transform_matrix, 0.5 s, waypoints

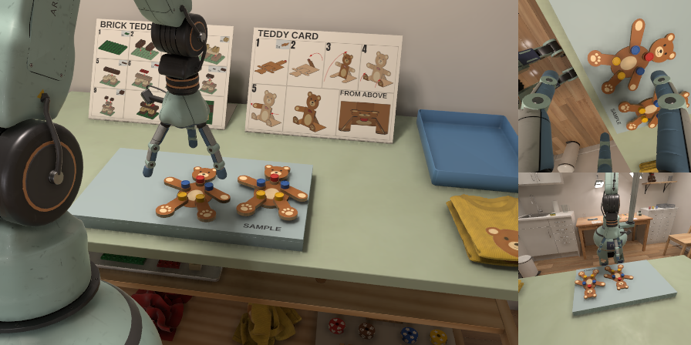R 356 -108 163, 0 1 -100, 57 -82 0, 142, tips 0 -81 148, 70 41 148, -70 41 148. Base. Camera -500 -330 657, 86 8 -51, 10 -99 1
matrix: 0.822 0.569 0.004 0.356 0.569 -0.822 0.006 -0.108 0.006 -0.002 -1.000 0.163; gripper: 0.142; thumb: 0.000 -0.081 0.148; index: 0.070 0.041 0.148; middle: -0.070 0.041 0.148
base: 0.000 0.000 0.000

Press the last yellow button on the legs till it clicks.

matrix: 0.822 0.569 -0.003 0.313 0.569 -0.822 0.007 -0.096 0.002 -0.007 -1.000 0.184; thumb: 0.000 -0.083 0.146; index: 0.071 0.041 0.147; middle: -0.071 0.041 0.147
